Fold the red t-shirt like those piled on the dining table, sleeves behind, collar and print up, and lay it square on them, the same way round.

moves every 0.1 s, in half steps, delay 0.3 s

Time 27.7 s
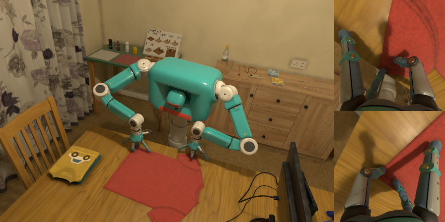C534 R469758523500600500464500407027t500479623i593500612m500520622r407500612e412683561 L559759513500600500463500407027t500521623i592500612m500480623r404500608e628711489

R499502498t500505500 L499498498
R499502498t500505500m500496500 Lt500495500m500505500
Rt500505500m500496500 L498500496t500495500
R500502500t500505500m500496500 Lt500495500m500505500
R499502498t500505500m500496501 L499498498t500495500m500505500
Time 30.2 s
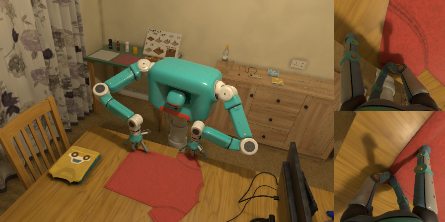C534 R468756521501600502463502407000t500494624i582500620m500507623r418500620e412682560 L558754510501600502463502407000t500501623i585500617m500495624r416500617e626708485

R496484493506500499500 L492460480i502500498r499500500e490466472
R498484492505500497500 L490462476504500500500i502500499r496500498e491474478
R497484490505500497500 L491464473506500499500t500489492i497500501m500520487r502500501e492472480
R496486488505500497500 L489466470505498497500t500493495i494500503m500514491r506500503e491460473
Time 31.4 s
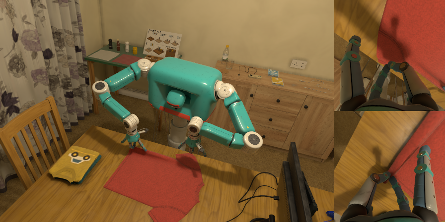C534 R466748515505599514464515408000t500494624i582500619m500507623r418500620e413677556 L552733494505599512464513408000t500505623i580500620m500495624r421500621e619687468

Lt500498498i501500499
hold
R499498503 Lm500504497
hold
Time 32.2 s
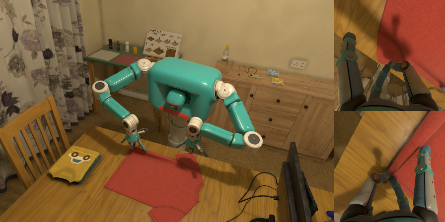C534 R465748515506599514464515408000t500494624i582500619m500507623r418500619e412677556 L552732493505599513464514408000t500505622i586500616m500495623r414500616e618687468

R501498502
hold
Lt500498499
L502500508498500501500t500505501i502500499m500497500r498500499
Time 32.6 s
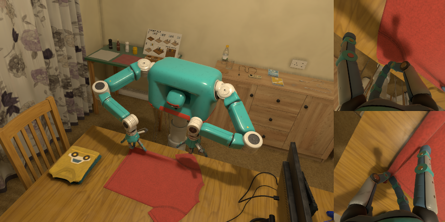C534 R465748514506599514464515408000t500494624i582500619m500507623r418500619e412677556 L552732493505599513464514408000t500505622i586500616m500495623r414500616e618687468

L505506513t500519502i507500495m500482502r493500495
L505510518496500502500t500528501i509500494m500471501r492500494
L506512520i508500494m500473501r492500494
L507514521496500502500t500515499
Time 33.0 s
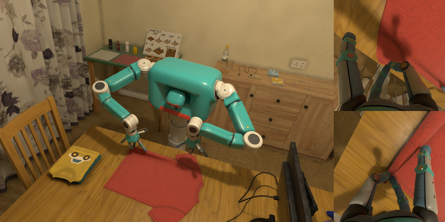C534 R465748515506599514464515408000t500494624i583500619m500507623r417500619e412677556 L552733493505599512464513408000t500506622i587500616m500494623r414500616e618687468

L507516521495500503500t500506499m500492499
L507518521495500503500t500502500
L507518521495500503500m500500499
L507520521495500503500t500499500
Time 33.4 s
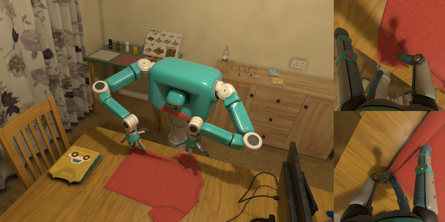C534 R465748515506599514464515408000t500494624i583500619m500507623r417500619e412677556 L553736497504599510464511407051t500533623i595500609m500468624r404500609e619689470

L507522521494500501500
L506524520t500499500
L507526521496500502500t500499500m500501500
L506526520495500503500
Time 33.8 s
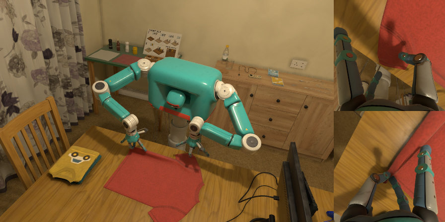C534 R465748515506599514464515408000t500494624i583500619m500507623r417500619e412677556 L554740502502600506464506407055t500534623i596500609m500466623r404500609e620693472

L506526520t500499500
L505526513496500502500
L503526510496500502500
L503526505
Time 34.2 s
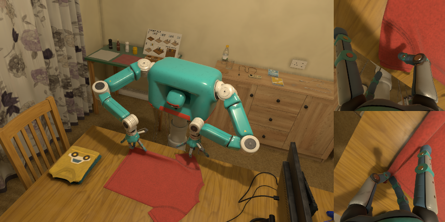C534 R465748515506599514464515408000t500494624i583500619m500507623r417500619e412677556 L555746506501600503464503407053t500533623i596500609m500467623r404500609e621698475

L501526502
L501524502
L501522502
L500518500
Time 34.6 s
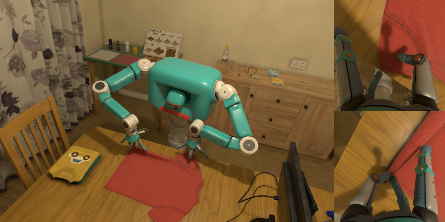C534 R465748515506599514464515408000t500494624i583500619m500507623r417500619e412677556 L556752508500600501464501407052t500533623i596500609m500467623r404500609e622701477

L500516500
L501510502
hold
hold
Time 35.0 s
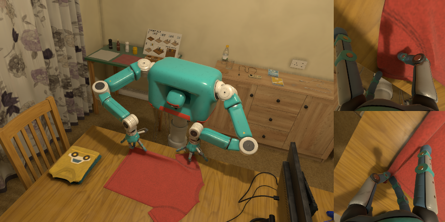C534 R465748515506599514464515408000t500494624i583500619m500507623r417500619e412677556 L556757508500600501464501407052t500533623i596500609m500467623r404500609e622703479

hold
hold
L500498500t500498500m500502500
L499498498t500496500m500504500
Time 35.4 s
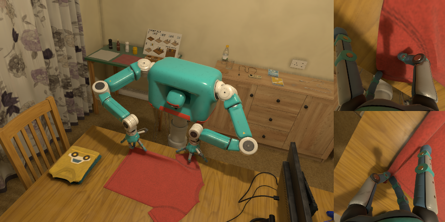C534 R465748515506599514464515408000t500494624i583500619m500507623r417500619e412677556 L556759508500600501464501407052t500533623i596500609m500467623r404500609e623703479

L498498496m500504500
Lt500496500m500504500
L499498498t500496500m500504500
L499498498t500496500m500504500
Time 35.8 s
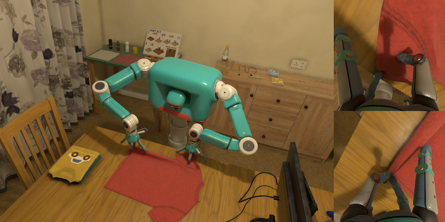C534 R465748515506599514464515408000t500494624i583500619m500507623r417500619e412677556 L556759507500600501464501407049t500531623i596500609m500469623r404500609e623703479

L499498498t500496500m500504500
L499498498t500496500m500504500
L501498497t500496500m500504500
L501498497t500496500m500504500
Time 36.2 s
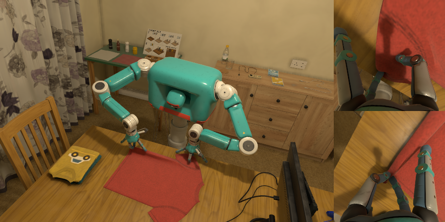C534 R465748515506599514464515408000t500494624i583500619m500507623r417500619e412677556 L555759507500600501464501407040t500527623i596500609m500473623r404500609e622703479

L499498498t500496500m500504500
L499498498t500496500m500504500
L499498498t500496500m500504500
L499498498t500496500m500505500
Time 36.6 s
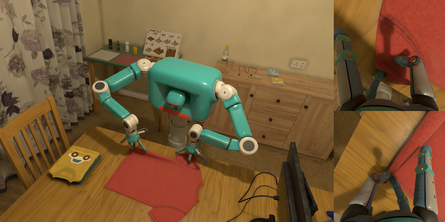C534 R465748515506599514464515408000t500494624i583500619m500507623r417500619e412677556 L555759506500600501464501407032t500522623i596500609m500477623r404500609e622703479

L499498498t500496500
L499498498t500495500m500505500
L498498496t500495500m500505500
Lt500495500m500505500
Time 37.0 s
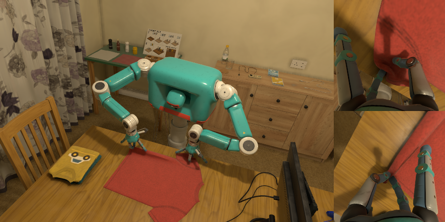C534 R465748515506599514464515408000t500494624i583500619m500507623r417500619e412677556 L555759505500600501464501407023t500518623i596500609m500481623r404500609e622702479

L499498498t500495500m500505500
L499498498t500495500m500505500
L499500498t500495500m500505500
L499500498t500495500m500506500
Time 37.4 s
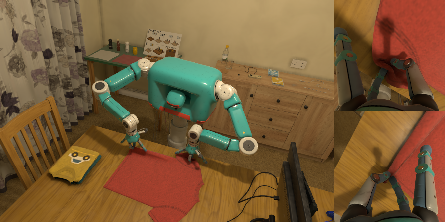C534 R465748515506599514464515408000t500494624i583500619m500507623r417500619e412677556 L555759505500600501464501407013t500513623i596500609m500486623r404500609e622702478

Lt500495500m500506500
Lt500494499m500506499
Lt500496498m500504498
Lt500486492i499500501m500519489r501500501
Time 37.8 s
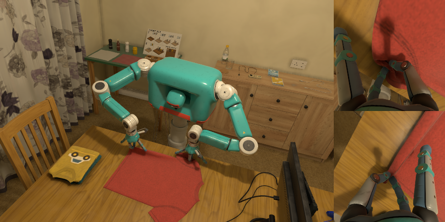C534 R465748515506599514464515408000t500494624i583500619m500507623r417500619e412677556 L554759504500600501464501407004t500508624i596500609m500491624r404500609e622702478

Lt500477484i497500503m500531476r504500503
Lt500472477i494500505m500538465r506500505
Li493500505
L502492499t500472478i494500504m500538466r505500504
L502476499502500499500i495500504r505500504e496486488
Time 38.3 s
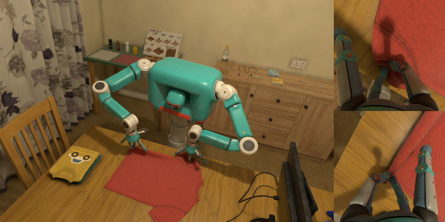C534 R465748515506599514464515408000t500494624i583500619m500507623r417500619e412677556 L554758504500600501464501407001t500506624i595500609m500492624r405500610e622702478

L499464498504500498500i494500504r506500504
L497464495505500497500r505500504
L496466493505500497500i495500503
L496466488505500497500i495500503r503500502
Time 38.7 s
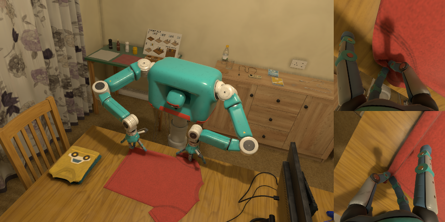C534 R465748515506599514464515408000t500494624i583500619m500507623r417500619e412677556 L554757504500600501464501407001t500506624i588500615m500492624r411500615e622701477

L495468487505500497500i495500502r502500501
L494470485506500499500i496500502r501500500
L493470483506500499500i497500501r501500500
L492472480504500498500i496500502r502500501
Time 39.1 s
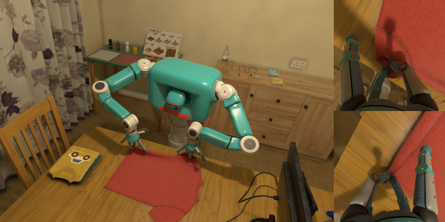C534 R465748515506599514464515408000t500494624i583500619m500507623r417500619e412677556 L553749502502600505464506407001t500506624i582500619m500492624r416500618e620697474

L491474478504500498500r504500502
L490474476505500497500r505500502
R501498502 L491476473505500497500
R502500504503500501500 L490478472505500497500r503500501
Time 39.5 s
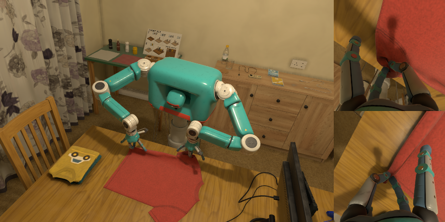C534 R465748515506599514464515408000t500494624i583500619m500507623r417500619e412677556 L552744498504600509464510407001t500506624i578500621m500492624r418500619e619693472

R501500502506500499500 L489480470506500499500r502500501
R499496494505500497500 L489482470504500500500
R496492488505500497500 L488484468504500498500
R495492487505500497500 L488486468505500497500
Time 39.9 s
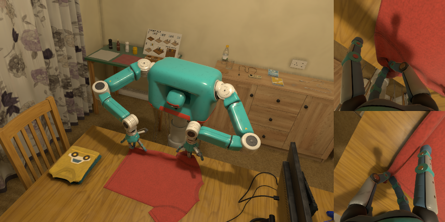C534 R465748515506599515464516408000t500494624i583500619m500507623r417500619e413677556 L550739492505599513464514408001t500506624i575500622m500492624r423500621e617690469

R494492485505500497500 L485488467505500497500
R494494485506500499500 L485490467504500498500
R494494485506500499500e509492486 L486492465504500500500
R494496485505500497500 L487496466506500499500
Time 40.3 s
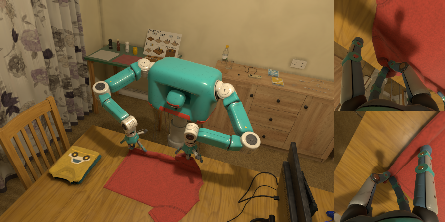C534 R465748513508598519465521409000t500494624i583500619m500507623r417500619e414677554 L547736485507598517464518409001t500506624i575500622m500492624r424500622e615687467

R495498487505500497500 L487500466
R495500487506500499500 L487500466504500498500
R494498485506500499500 L487502466505500497500
R494500485505500497500 L488506468505500497500
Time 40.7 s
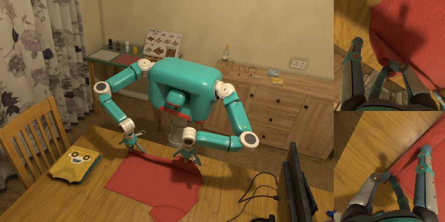C534 R463747509509597523465525410000t500494624i583500619m500507623r417500619e416676552 L544735478508597521464522409001t500506624i575500622m500492624r424500622e612685466

R495502487505500497500 L489508470504498498500
R494502489505500497500 L489508470504498498500
R496502488506500499500 L488512473504500500500
R496504488506500499500 L488514473504500500500
